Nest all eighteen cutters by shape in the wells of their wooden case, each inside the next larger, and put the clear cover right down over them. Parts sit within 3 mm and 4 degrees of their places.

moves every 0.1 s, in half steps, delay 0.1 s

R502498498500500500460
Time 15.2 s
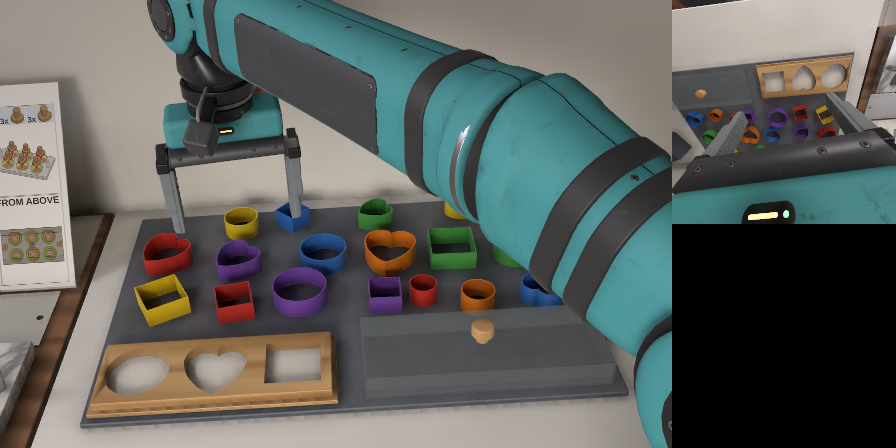C535 R468616423500600500401500485110

R513508506500508500460
R531526521500518500460
R555548541500532500460
R576570556500546500478
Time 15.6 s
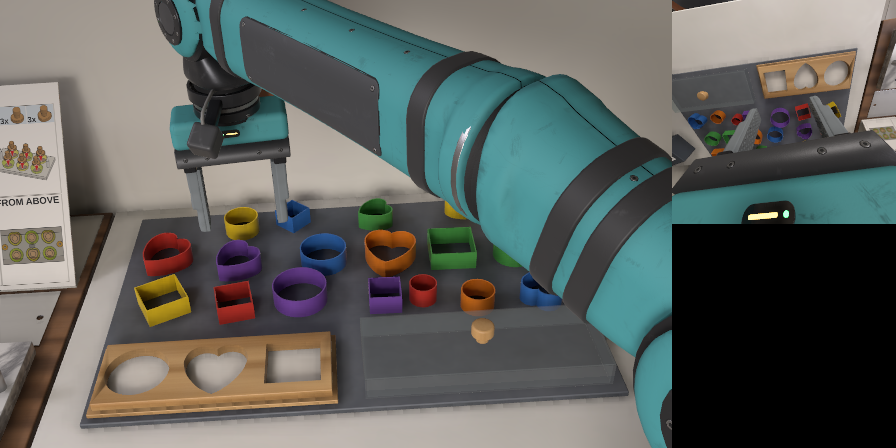C535 R471619426500600500400500492049

R591584568500556500500
R598592572500562500500
R602594576502562500500
R604594578502564500500
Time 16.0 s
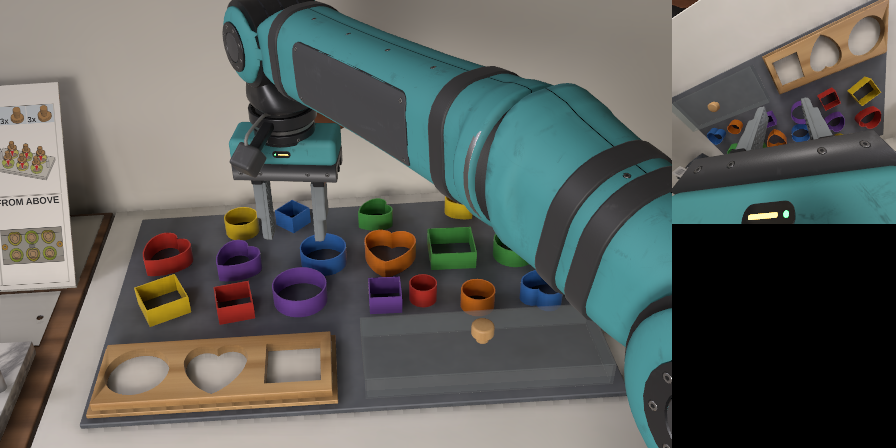C535 R485632437499600499403500522048

R604596577502562500500
R602596579502564499500
R603596576501564497500
R603596578501564497500
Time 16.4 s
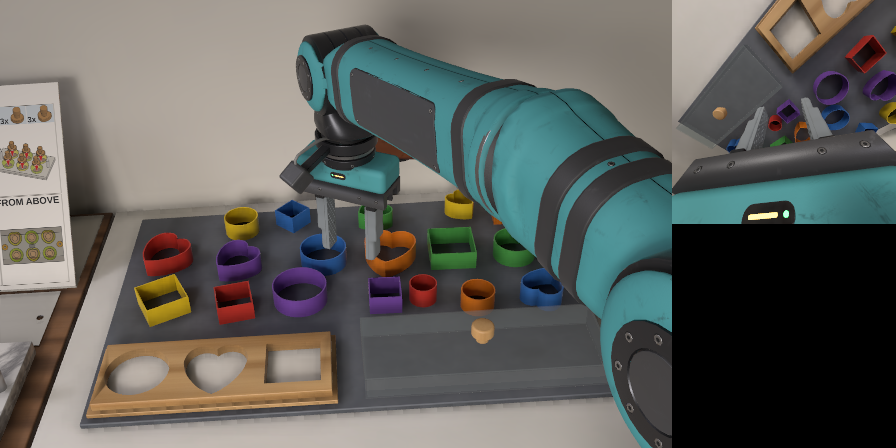C535 R500647449499600500416499553048

R603596577501562497500
R604596577502562499500
R588588566501554499500
R565572548501540499500
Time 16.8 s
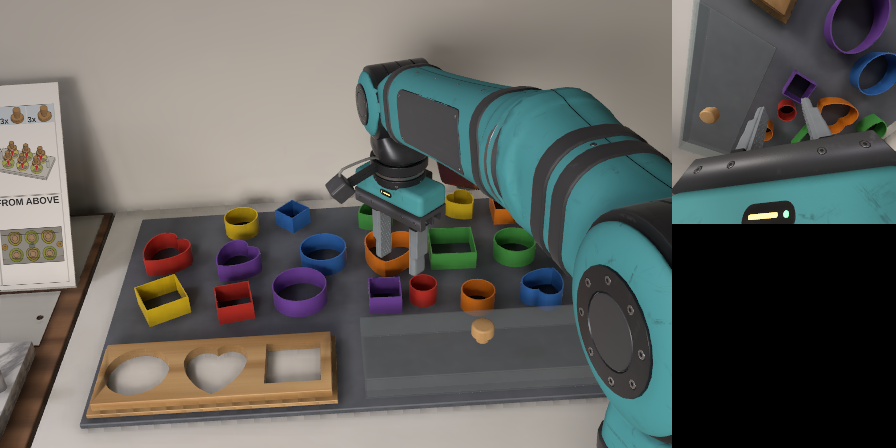C535 R516662461499600499437500578048

R539550529501524498500
hold
hold
hold
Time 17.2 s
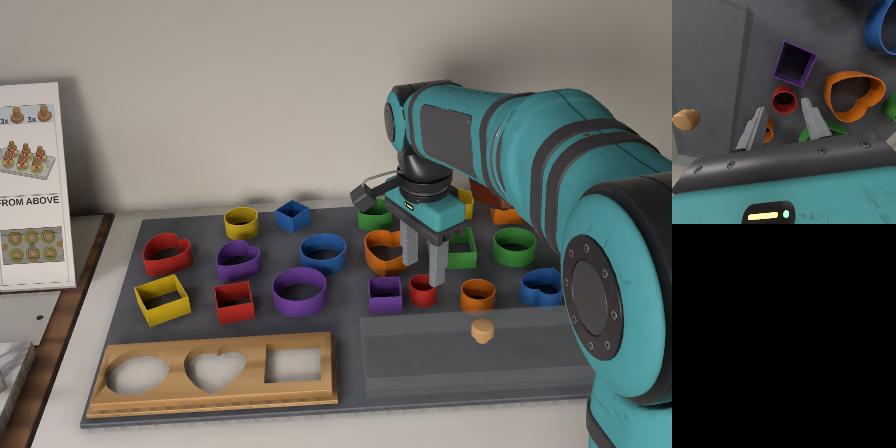C535 R520669464500600500446500584048

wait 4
R499496497
hold
hold
hold
R501500498
R501516498
R499532497
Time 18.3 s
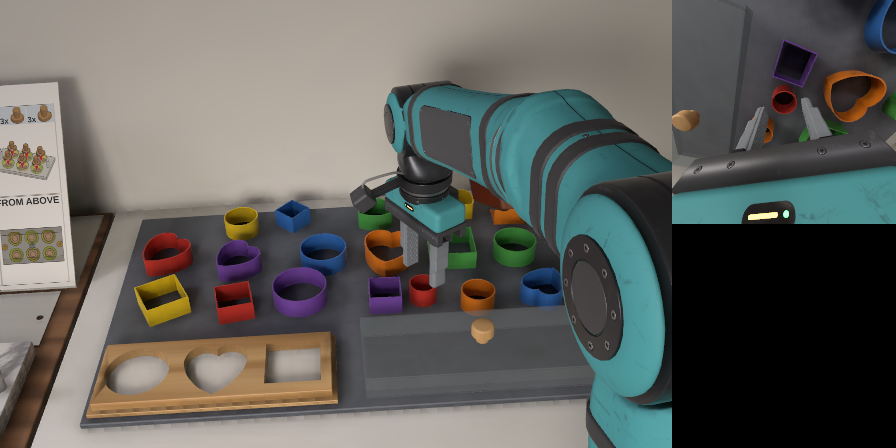C535 R520669464500600500446500584048

R498540499
R498536499
R500524500
hold
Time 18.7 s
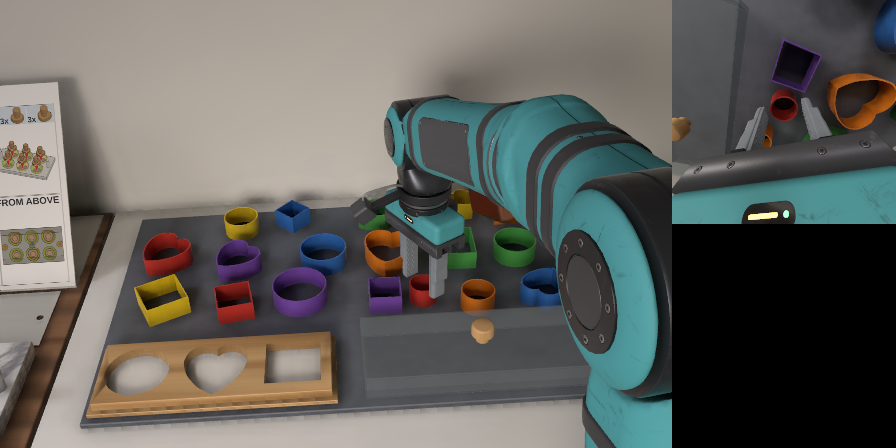C535 R520674464500600500446500584048

R501504498
hold
hold
hold
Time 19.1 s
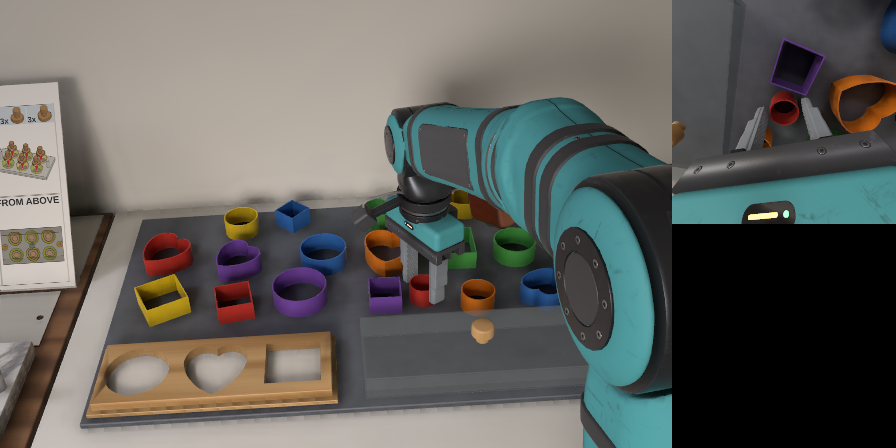C535 R520676464500600500446500584048

R501498498500500500480
hold
hold
hold
R498476499
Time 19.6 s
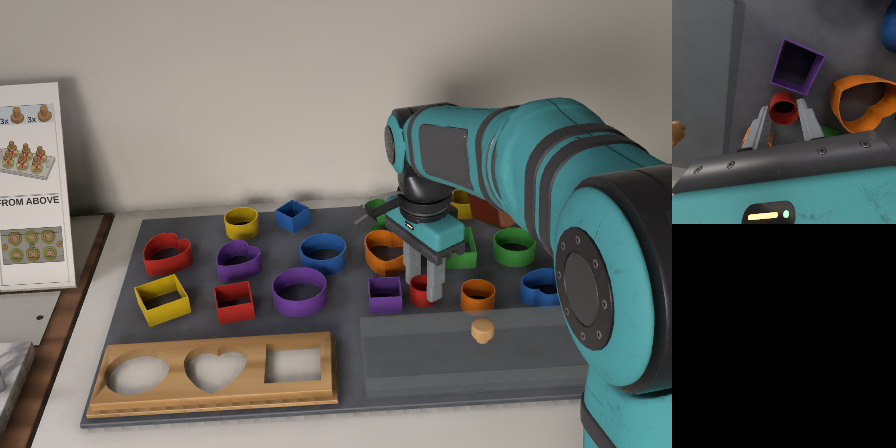C535 R520676464500600500446500584037

R498440499
R487418494
R467424486
R432446473
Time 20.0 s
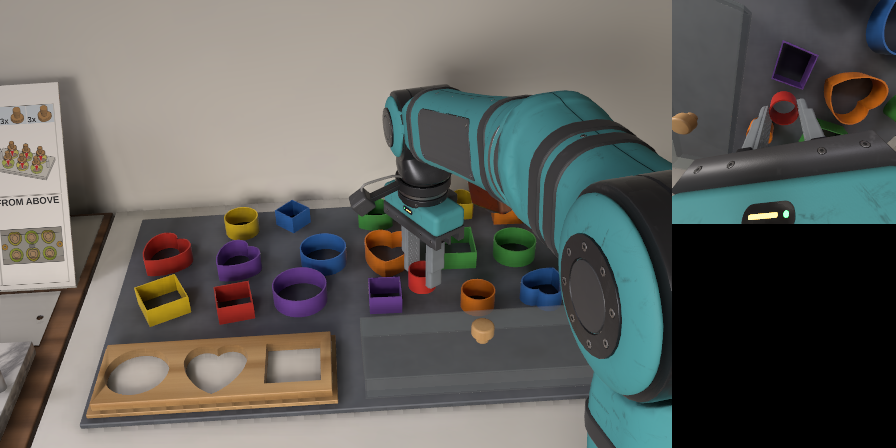C535 R519666464500600500446500584037

R391472458
R359486445
R340494438
R334496436
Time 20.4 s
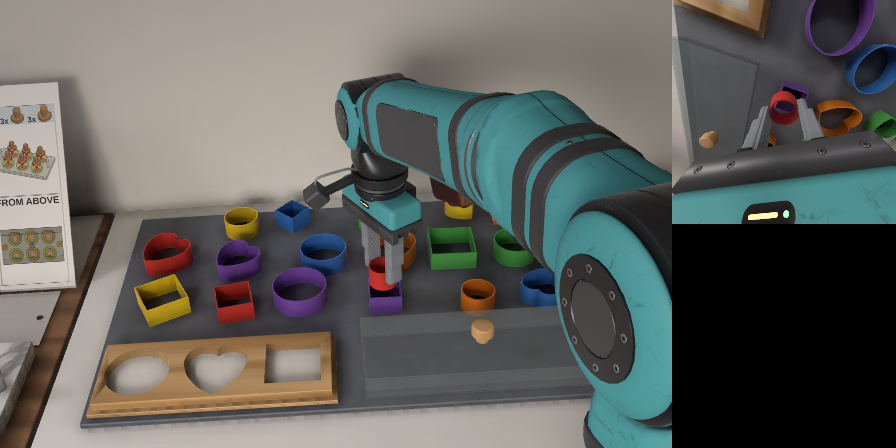C535 R500663457501600500446500584037

R332498435
R331498434
R331498434
R331498434
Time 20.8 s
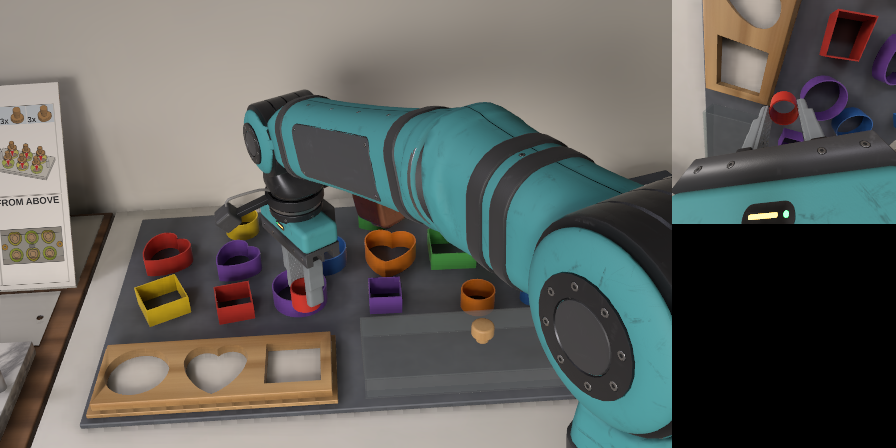C535 R474663447501600500446500584037

R331498434
R331498434
R331498434
R340504438
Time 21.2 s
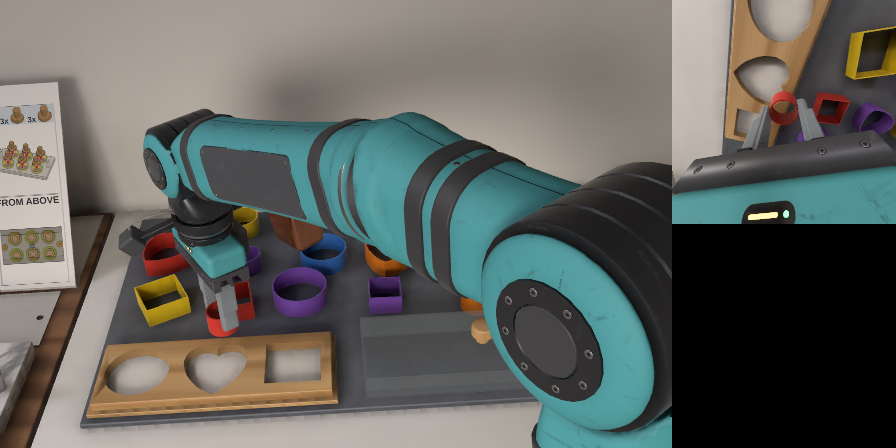C535 R448663438501600500446500584037

R355512445
R388516456
R430512472
hold
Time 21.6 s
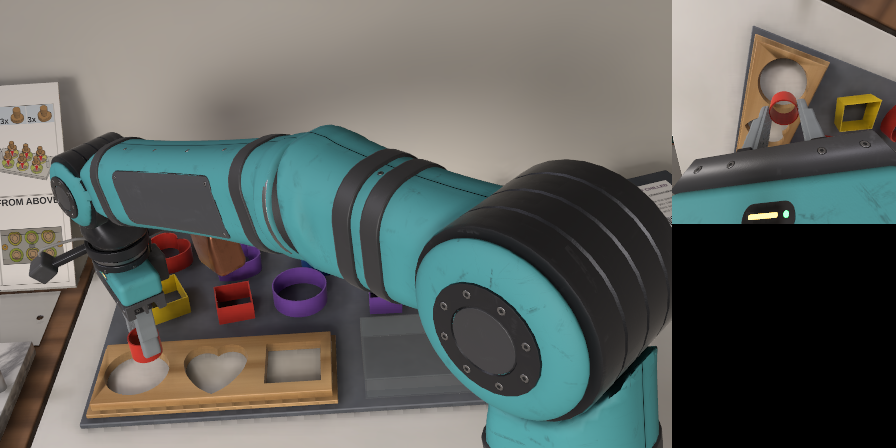C535 R429665430501600500446500584037

hold
hold
hold
hold
R501506498
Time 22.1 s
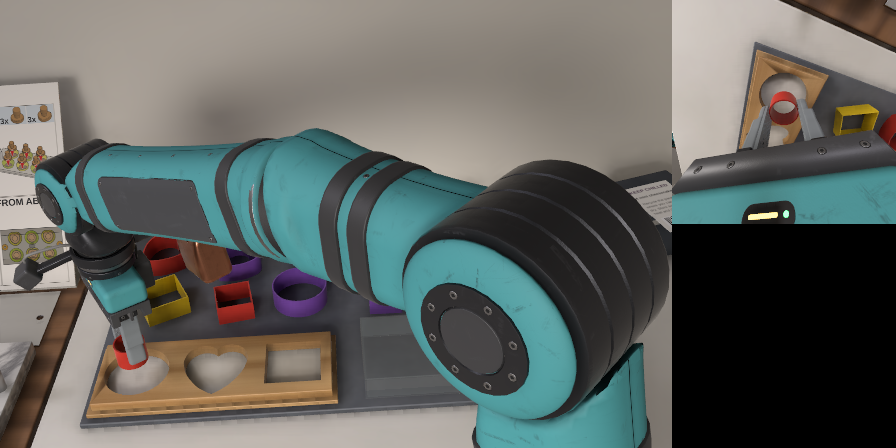C535 R427666430500600500446500584037

R502514497
R502530497
R502542497
R503540499
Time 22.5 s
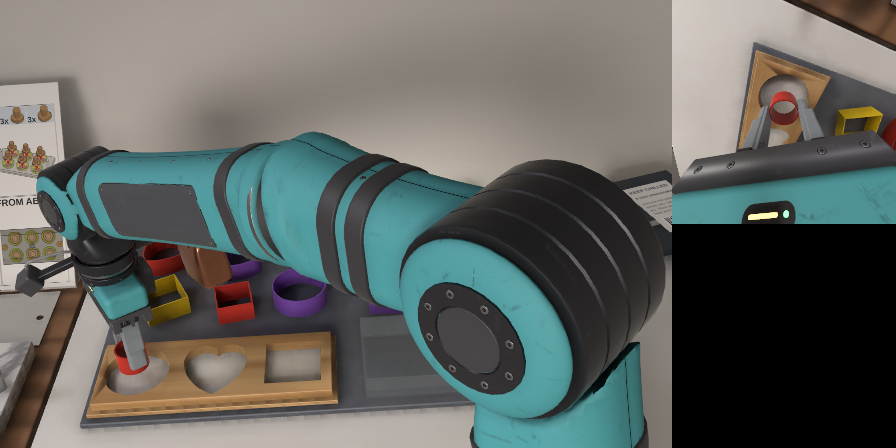C535 R427670429500600500446500584037

R503530499
R503516499
hold
hold
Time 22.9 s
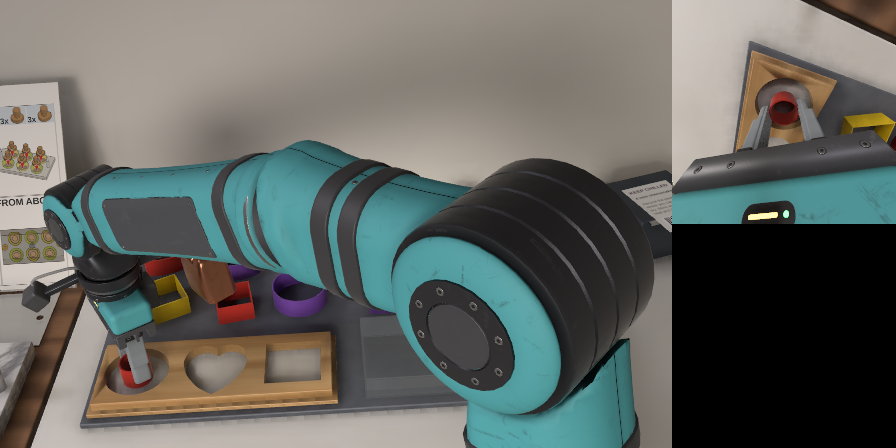C535 R428674430500600500446500584037

hold
hold
hold
R501498498500500500519
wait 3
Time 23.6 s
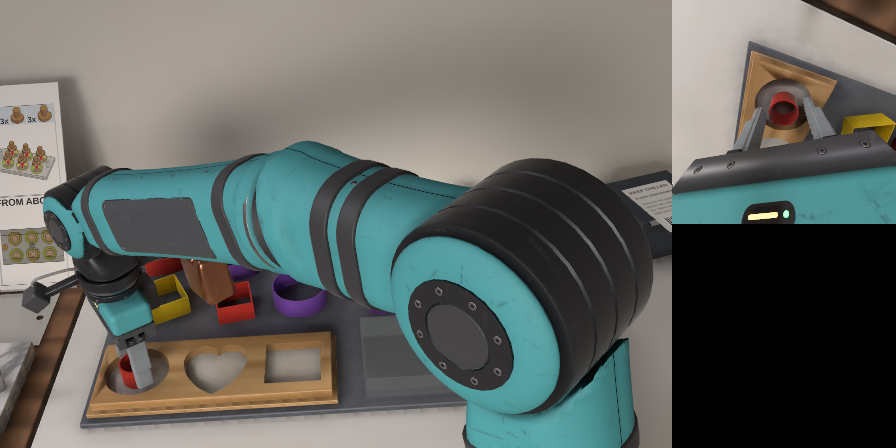C535 R427674430500600500446500584056

R503486499
R503466499
R521454504
R556458512
R597470522
